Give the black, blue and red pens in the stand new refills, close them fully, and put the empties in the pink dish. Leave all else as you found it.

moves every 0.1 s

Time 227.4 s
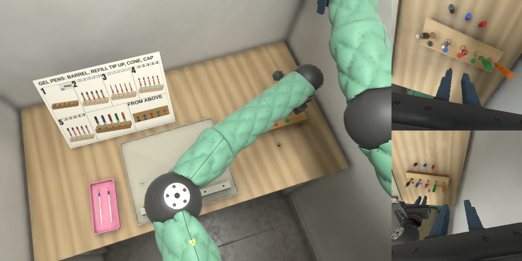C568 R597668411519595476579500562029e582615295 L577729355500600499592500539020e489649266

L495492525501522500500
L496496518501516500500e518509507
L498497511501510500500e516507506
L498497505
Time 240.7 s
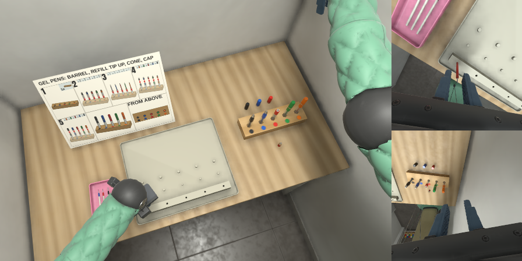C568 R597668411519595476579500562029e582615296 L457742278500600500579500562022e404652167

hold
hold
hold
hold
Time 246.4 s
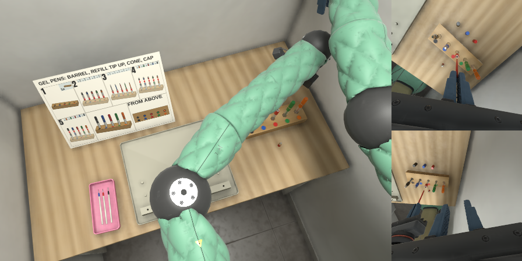C568 R597668411519595476579500562029e581614295 L576707363500600500570500571004e493640267

L500517498
L500514498
L500509498
L500506498e509508504
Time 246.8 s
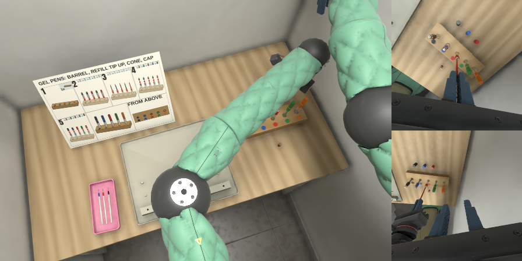C568 R597668411519595476579500562029e581614295 L576714363500600500570500571004e493644267

L499504498e508509504
L499503499e507511503
Le507511503
L500500498
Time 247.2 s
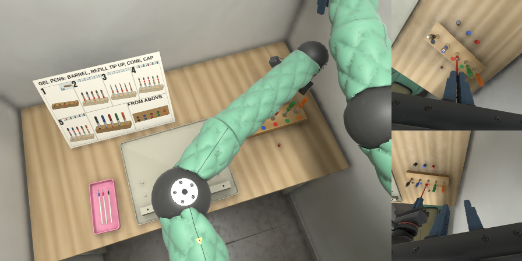C568 R597669411519595476579500562029e581614295 L576716363500600500570500571004e493644267

hold
hold
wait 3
L500498499
hold
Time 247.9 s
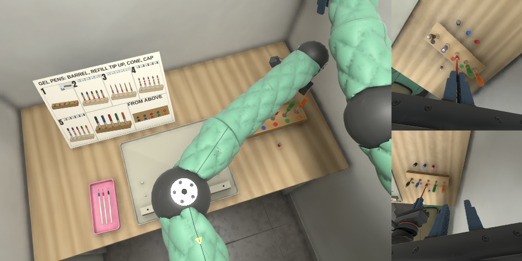C568 R597668411519595476579500562029e581613295 L576716363500600500570500571004e493644267

hold
hold
L499505498
L499514499
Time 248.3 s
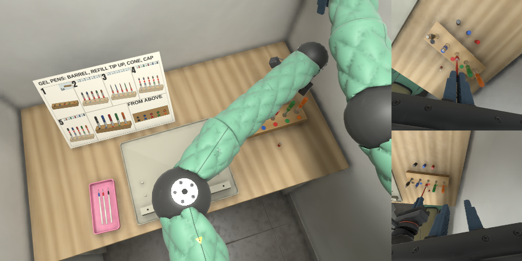C568 R597668411519595476579500562029e581613295 L576718363500600500570500571004e493645267

L499523499
L499527499e510521504
L499529499e512521505
L500528499e510523503
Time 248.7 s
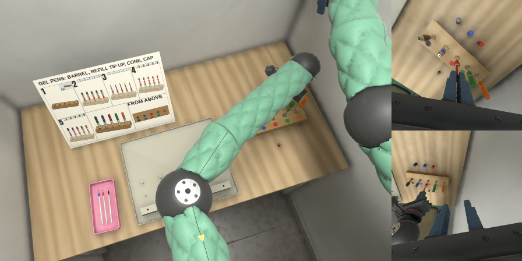C568 R597668411519595476579500562029e581613295 L576730363500600500570500571004e494651268

L500526498e511524504
L500523498e510523503
L500514499e511515503
L499511498
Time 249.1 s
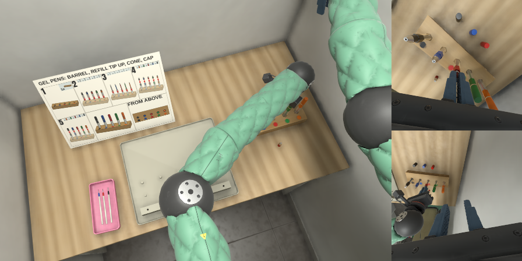C568 R597668411519595475579500562029e581614295 L576739363500600500570500571004e495657268

L499503499
hold
hold
hold
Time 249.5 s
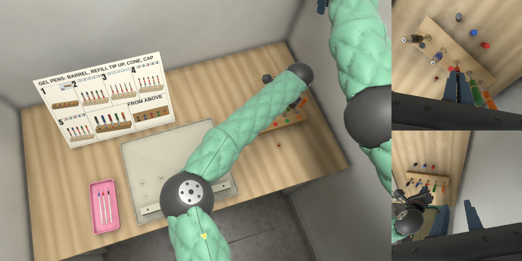C568 R597668411519595476579500562029e581613295 L576740363500600500570500571004e495657268

L500498498500499500514
hold
hold
hold
L499497499
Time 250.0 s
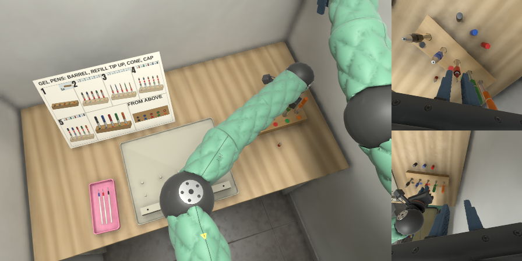C568 R597668411519595476579500562029e581613295 L576740363500600500570500572018e495657268

L499490499
L500481498
L500473497
L501472495500500500510
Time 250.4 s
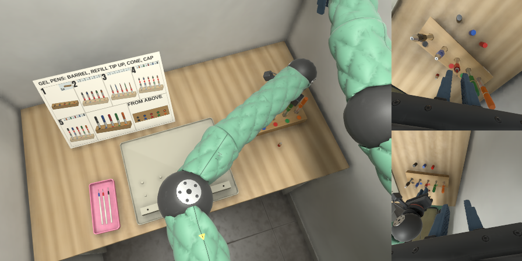C568 R597669411519595475579500562029e581613295 L576734363500600500569500572018e494654268

L503481490500497500500e501495502
L506492482500494500500
L509506471500489500500
L511518463500485500500
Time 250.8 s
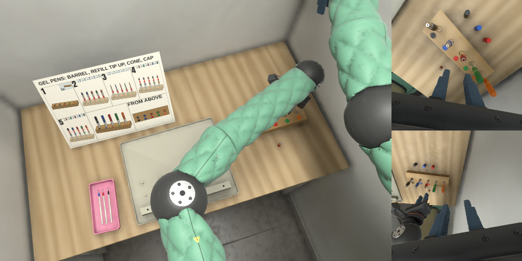C568 R597668411519595476579500562029e581613295 L578731356499600500562500578028e490651266

L511528463500482500500e495518498
L508535466500481499500e497521499
L504539473500482499500e496525497
L501540479499483500500e500528498
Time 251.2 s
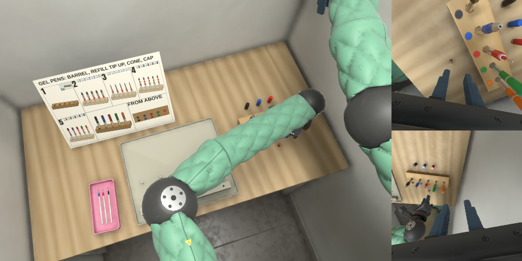C568 R597668411519595476579500562029e581613295 L582746342500600500539500592028e486657265

L500530487499487500500e503525499
L499520492500492500500e504520500
L499508497e503512500
Le504508501
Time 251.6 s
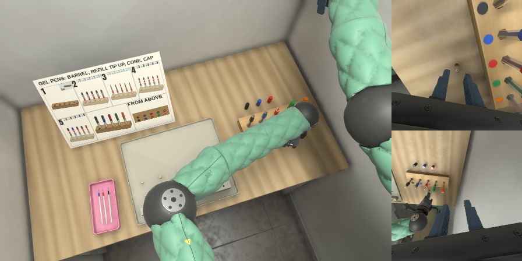C568 R597669411519595476579500562029e581613295 L581756338500600500527500596028e486663264

hold
hold
L499505498
L499513498
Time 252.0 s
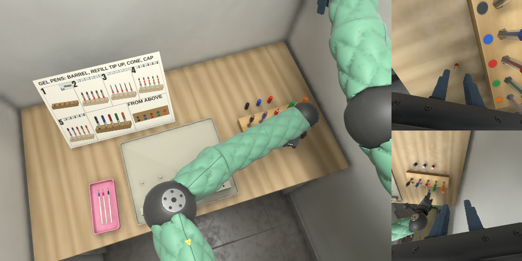C568 R597668411519595476579500562029e581613295 L581757338500600500527500596028e486663264

L499519499
L499522499
L499521499e509519501
L500515499e508514501
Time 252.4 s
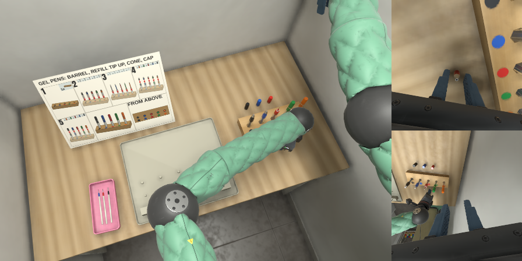C568 R597669411519595476579500562029e581613295 L581766338500600500527501596028e487669264

L500507498e505510500
hold
L499498499
L500498499500499500480
